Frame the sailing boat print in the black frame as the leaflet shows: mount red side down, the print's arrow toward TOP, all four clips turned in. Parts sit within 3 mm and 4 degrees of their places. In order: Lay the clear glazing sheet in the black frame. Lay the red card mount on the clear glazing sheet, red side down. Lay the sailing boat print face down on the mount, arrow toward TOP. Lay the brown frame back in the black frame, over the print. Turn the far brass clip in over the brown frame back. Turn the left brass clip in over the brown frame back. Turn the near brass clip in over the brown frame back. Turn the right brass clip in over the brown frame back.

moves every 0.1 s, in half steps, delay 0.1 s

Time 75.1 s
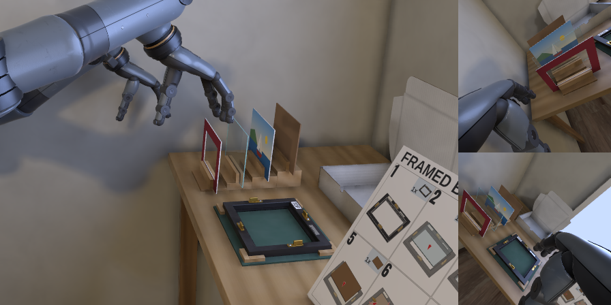C521 R486582505499600500588500547096t517487622i529606624m506607625r482607621e431544411 L452613603499600500412499453096t517513622i529394624m506393625r482393621e357614590

hold
R500494500 L500494500
R500482500e500482500 L500482500e500482500
R500464500e500464500 L500464500e500464500
R498452501e500456500 L498452501e500456500
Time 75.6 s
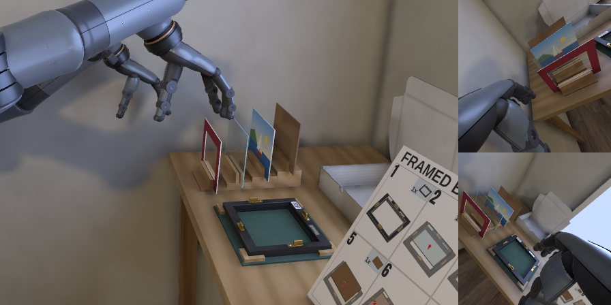C521 R486579505499600500588501547096t517487622i529606624m506607625r482607621e431543411 L452610603499600500412499453096t517513622i529394624m506393625r482393621e357613590

R497450499e500456500 L497450499e503456501
R500454500e500458500 L499452498e503456501
R502456499e500458500 L500456500e500458500
R500464500e500460500 L501464502e497460499
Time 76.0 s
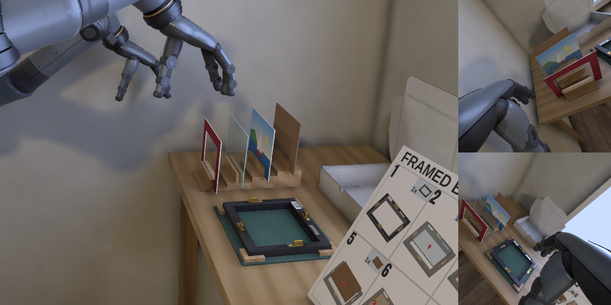C521 R486567505499600500588501547096t517487622i529606624m506607625r482607621e431531412 L452598602499600500412500453096t517513622i529394624m506393625r482393621e357601590

R500474500e499462498 L500476500e493464499
L500490500
hold
L500500500
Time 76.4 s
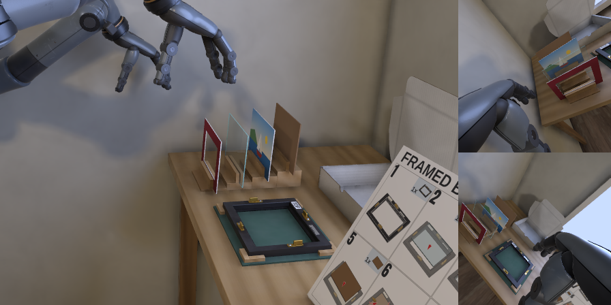C521 R486564505499600500588501547096t517487622i529606623m506607625r482607621e431526411 L452595603499600500412499453096t517513622i529394623m506393625r482393621e356596590

hold
hold
B500500499
B500500494
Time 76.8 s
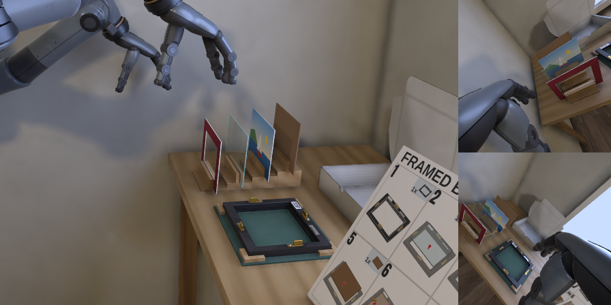C521 R486564505499600500588501547096t517487622i529606623m506607625r482607621e431526411 L452595603499600500412499453096t517513622i529394623m506393625r482393621e356596590

B500500485
B500500474
R498500496 L501500497 B500500464
B500500456
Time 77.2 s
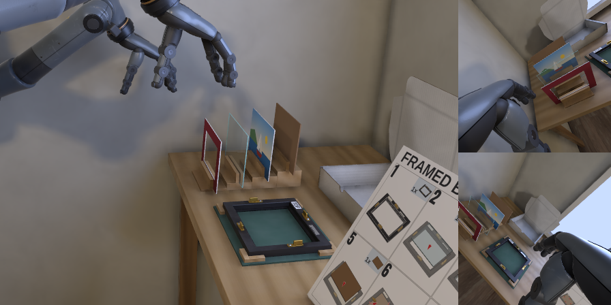C521 R486564497499600500591501542096t517487622i529606623m506607625r482607621e427526408 L457595597499600500409499458096t517513622i529394623m506393625r482393621e360596589

L500498496 B500500449
R499498498 B500500443
B500500436
R501500497 L500500500 B500500430
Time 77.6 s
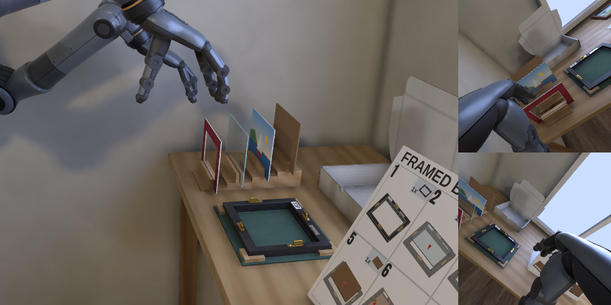C521 R482564470499600500597501525096t517487622i529606623m506607625r482607621e406526392 L472595573499600500403499475096t517513622i529394623m506393625r482393621e376596583

B500500426
B500500422
L499498498 B500500419
B500500418
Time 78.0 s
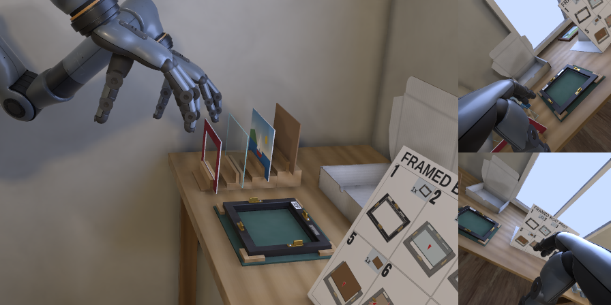C521 R472564441499600500600501505096t517487622i529606623m506607625r482607621e386526382 L483595544499600500400499495096t517513622i529394623m506393625r482393621e389596575

B500500418
R498498501 B500500419
B500500422
B500500424
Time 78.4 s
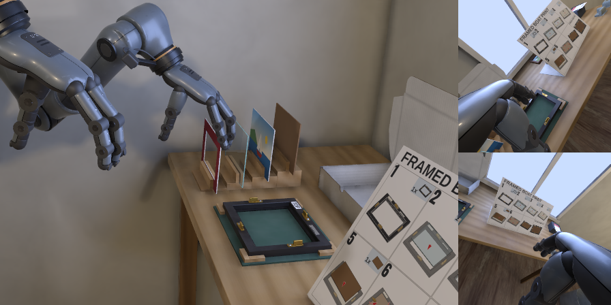C521 R453564410499600500598501480096t517487622i529606623m506607625r482607621e354526374 L489595507499600500402499520096t517513622i529394623m506393625r482393621e405596560

B500500428
B500500434
B500500441
R501500502 B500500448
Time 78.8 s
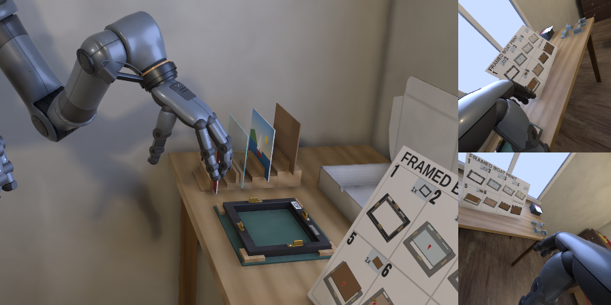C521 R430564388500600501592501460096t517487622i529606623m506607625r482607621e325526373 L486595475500600501408499540096t517513622i529394623m506393625r482393621e416596544

L502500504 B500500456
R502500504 B500500464
B500500473
L501500502 B500500482
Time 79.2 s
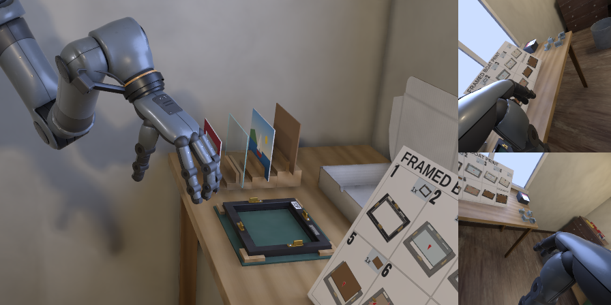C521 R414564377500600501585501448096t517487622i529606623m506607625r482607621e305526377 L481595456500600501415499552096t517513622i529394623m506393625r482393621e422596532

R503498503 L502500504 B500500492
B505500501
R503500501 B516500511
B530501520
